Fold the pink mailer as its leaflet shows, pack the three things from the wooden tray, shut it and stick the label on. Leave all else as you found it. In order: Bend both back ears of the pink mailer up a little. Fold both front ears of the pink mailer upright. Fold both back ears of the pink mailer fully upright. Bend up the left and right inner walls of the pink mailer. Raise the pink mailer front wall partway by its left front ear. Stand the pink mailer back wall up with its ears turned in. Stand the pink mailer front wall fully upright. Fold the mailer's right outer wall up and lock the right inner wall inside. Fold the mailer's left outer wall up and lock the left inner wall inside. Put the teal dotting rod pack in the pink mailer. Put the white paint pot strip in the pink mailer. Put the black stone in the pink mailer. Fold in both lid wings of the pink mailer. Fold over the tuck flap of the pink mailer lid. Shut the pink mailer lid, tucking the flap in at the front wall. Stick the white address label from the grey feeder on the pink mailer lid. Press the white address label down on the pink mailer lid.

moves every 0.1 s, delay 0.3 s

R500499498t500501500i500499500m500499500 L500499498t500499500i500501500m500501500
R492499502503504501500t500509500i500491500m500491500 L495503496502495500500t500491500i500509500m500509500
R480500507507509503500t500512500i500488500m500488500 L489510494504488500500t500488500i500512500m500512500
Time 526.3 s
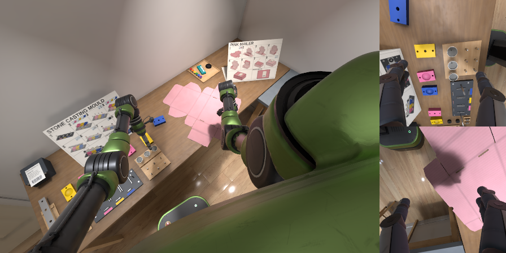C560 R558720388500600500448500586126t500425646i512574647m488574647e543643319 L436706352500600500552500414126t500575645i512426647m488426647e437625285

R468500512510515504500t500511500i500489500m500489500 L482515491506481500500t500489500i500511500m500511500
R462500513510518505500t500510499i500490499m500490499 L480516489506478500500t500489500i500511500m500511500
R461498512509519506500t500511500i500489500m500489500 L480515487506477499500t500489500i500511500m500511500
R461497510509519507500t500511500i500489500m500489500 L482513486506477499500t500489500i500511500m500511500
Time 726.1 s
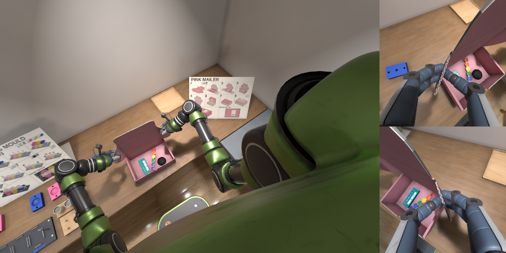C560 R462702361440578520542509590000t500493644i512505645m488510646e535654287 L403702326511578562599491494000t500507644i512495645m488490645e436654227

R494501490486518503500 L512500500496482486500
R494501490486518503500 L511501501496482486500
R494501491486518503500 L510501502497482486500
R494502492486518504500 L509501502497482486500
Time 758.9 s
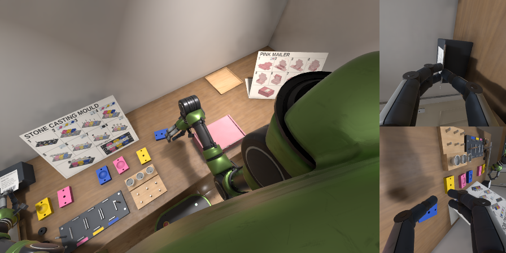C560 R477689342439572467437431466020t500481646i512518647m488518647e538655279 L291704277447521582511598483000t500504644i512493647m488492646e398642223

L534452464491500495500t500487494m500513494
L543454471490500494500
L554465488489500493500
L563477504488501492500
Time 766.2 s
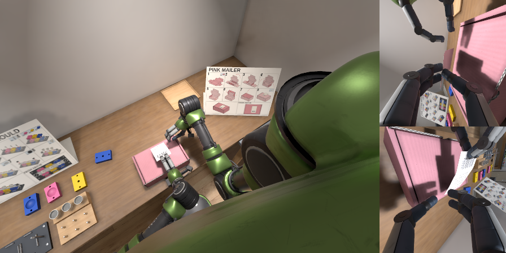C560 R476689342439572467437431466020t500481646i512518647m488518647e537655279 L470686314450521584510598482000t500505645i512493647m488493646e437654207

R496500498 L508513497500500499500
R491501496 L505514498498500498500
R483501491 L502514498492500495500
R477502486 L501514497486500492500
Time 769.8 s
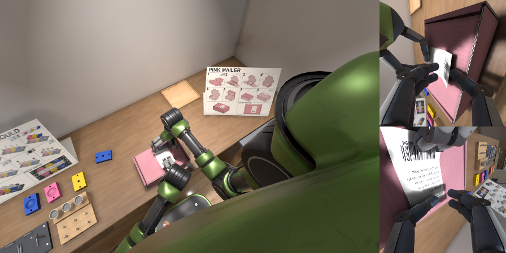C560 R458698332439572467437431466018t500483645i512518647m488518647e536655279 L474697311462565566533576444020t500522646i512484647m488484646e443655212

L513516475506500503500
L510525480507500504500
Rt500480504 L505531489508500505500
L501534496507500505500
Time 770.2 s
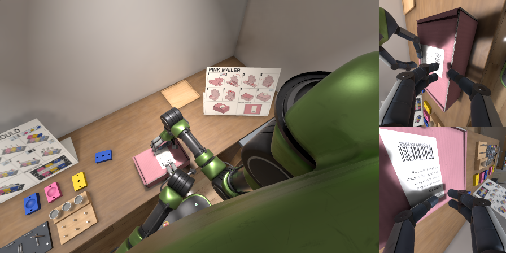C560 R458698333439572467437431466018t500483645i512518647m488518647e536655279 L478698304463567564534574442016t500518646i512484647m488484646e440655210

Rt500480503 L498526503505500503500
R502506498 L496515508
R505505492 L496505507
R509505485t500480503
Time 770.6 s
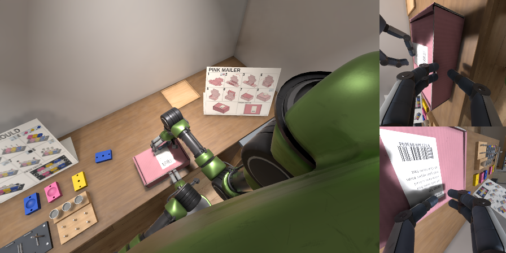C560 R458698333439572467437431465019t500482645i512518647m488518647e536655279 L480707299459559569530581449016t500518646i512484647m488484646e437655209

R513505479t500480503 Li500499500
R515506476 L499500501m500498501
R516506475
R515506475 Li500497501
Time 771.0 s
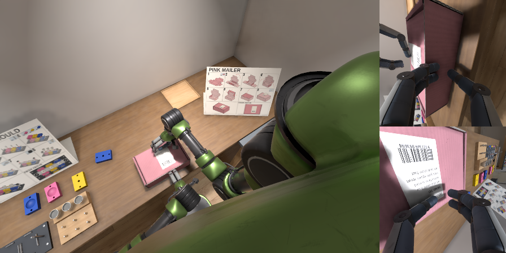C560 R459698331439572468437431465020t500481645i512518647m488518647e537655278 L479711300458557571529582451015t500518646i512486646m488485646e437655209

R515507475 Lm500497502
R514507475 Li500496501
R514507475t500483504
R514507475 Lm500496502
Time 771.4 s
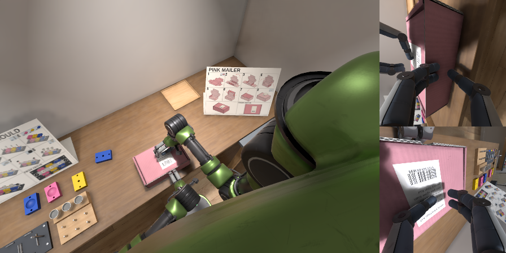C560 R463698324439572468437431465022t500479645i512518647m488518647e542655272 L479711301458557571529582451015t500518646i512486646m488486646e437655209

R515507475t500483504 Li500496502
R514506476 L499500500
R510503482t500483503 L501500498i500495502m500495502
R506500489 L503500495i500495501
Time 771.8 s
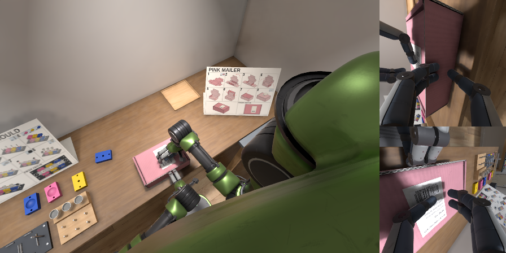C560 R467698317439572468437431465021t500480646i512518647m488518647e548655265 L479711301458557571529582451015t500518646i512485646m488486646e437655209

R503495494t500484503 L505500491
R502491497t500486503 L506500488i500499500m500498500
R502492498t500489502 L505500490i500502500m500502499
R501495499t500493501 Li500503499
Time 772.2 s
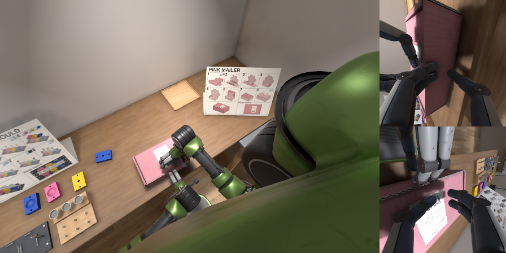C560 R470698311439572468437431465023t500478646i512518647m488518647e552654261 L480711300458557571529582451018t500518646i512483647m488483648e437655209

Rt500499500 L502499498
Rt500503499
Rt500506499
Rt500511498
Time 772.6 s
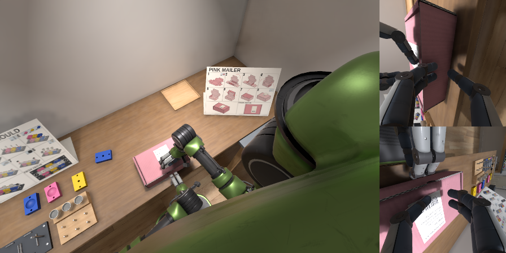C560 R471695310439572467437431466033t500468649i512518647m488518647e553654261 L481711297458557571529582451018t500518646i512482647m488482647e436654208

Rt500510498
R505492502t500498498i500510500m500510500 L497492494t500508500i500492500m500493500
R513477508501500501500t500486499i500518500m500518500 L491478484t500516500i500484500m500484500
R523469516502500501500t500478499i500524500m500524500 L479467475t500523499i500476500m500477499
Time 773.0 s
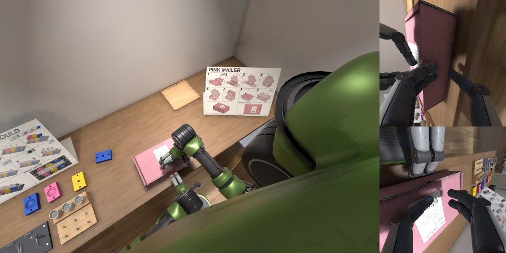C560 R471695310439572467437431466026t500475647i512518647m488518647e552654261 L481711296458557571529582451017t500518646i512483647m488483647e436654208

R534470522504500502500 L466465471t500520499i500479500m500479499
R541477525505500502500 L455468471
R544482527505500503500 L450470472t500506500
R546484528505500503500 L449471472
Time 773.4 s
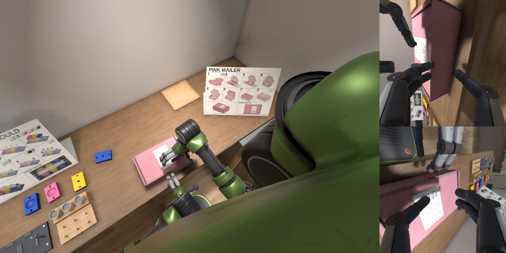C560 R476688314438572468437430465056t500462646i512535647m488536647e552654260 L477704291459558571529582450050t500535646i512467647m488467647e432654205

R546485528505500503500 L450471473
R547485528506500502500 L450472473
R547485529506500502500 L450472473
R539488524505500502500 L459477477
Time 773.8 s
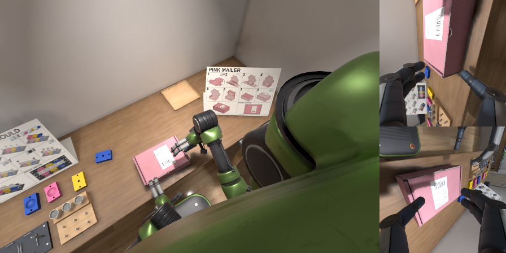C560 R491682324436571472440430461070t500456645i512542647m488543647e548653256 L461693282459558571530582450069t500544645i512457647m488458646e420648191

R524492515 L475485486
R510497505
hold
L500500500
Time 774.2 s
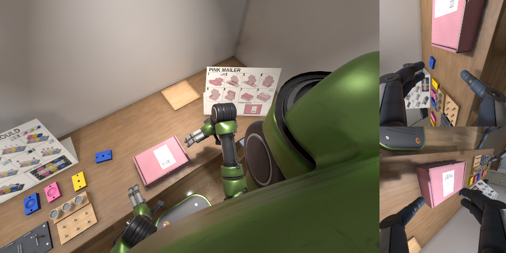C560 R505677333433571476442431457070t500456645i512543647m488543647e543654257 L445684274459558570530582450069t500544645i512457647m488458646e415638173

hold
hold
hold
hold
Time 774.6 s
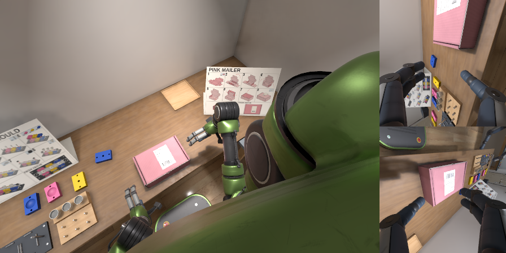C560 R507677333433571477442431456070t500456645i512543647m488543647e542654258 L443684273459557571529582451069t500544645i512457647m488458646e415637169

hold
hold
hold
hold
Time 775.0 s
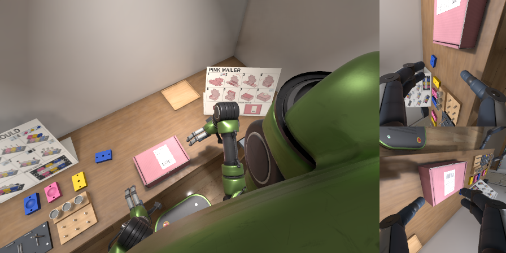C560 R507677333433571477442431456070t500456645i512543647m488543647e542654258 L443684273458557571529582451069t500544645i512457647m488458646e415637170

hold
hold
hold
